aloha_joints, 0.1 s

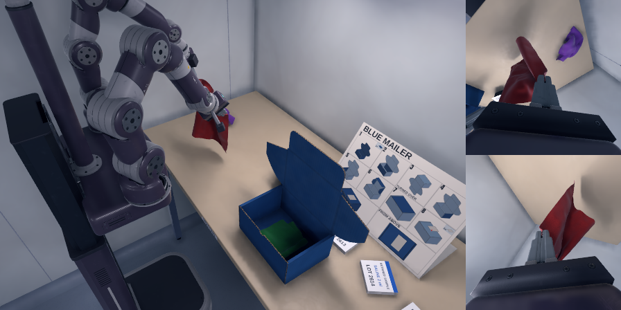R joints -26 -10 48 113 -24 -19 -36, 427 25 274, 59 44 -67, -79 18 -58, 2. L joints 2 -2 13 122 -2 29 -46, 411 204 318, 32 3 -95, 68 69 25, 2. Torso joints 808. Base. Camera -64 -870 951, 38 65 -66, 85 -53 -3
[0.032, -0.033, 0.220, 2.132, -0.037, 0.501, -0.806, 0.02, -0.460, -0.180, 0.832, 1.968, -0.413, -0.328, -0.629, 0.02, 0.808, 0.000, 0.000, 0.000]

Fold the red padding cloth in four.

[0.034, -0.023, 0.224, 2.135, -0.032, 0.495, -0.950, 0.00, -0.499, -0.231, 0.832, 1.982, -0.088, -0.245, -0.943, 0.00, 0.808, 0.000, 0.000, 0.000]
